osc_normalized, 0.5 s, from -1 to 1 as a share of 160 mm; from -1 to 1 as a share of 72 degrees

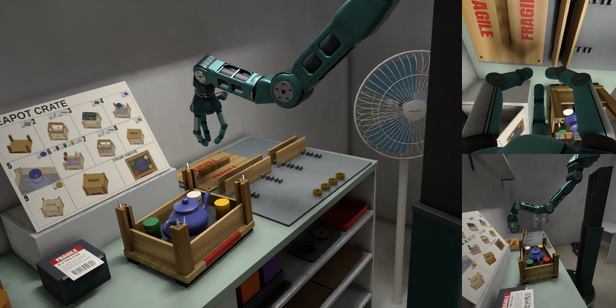R 610 187 176, 0 0 -100, -98 20 0, 24, tips 0 -20 153, 18 10 152, -18 10 152. Base. Camera -505 752 619, 81 -46 -37, -53 -84 -11

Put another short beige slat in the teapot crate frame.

[0.131, -0.844, -0.173, -0.006, 0.000, -0.195, 0.67, 0.000, 0.000, 0.000, 0.000, 0.000, 0.000, 0.000, 0.000, 0.000, 0.000, 0.000, 0.000]
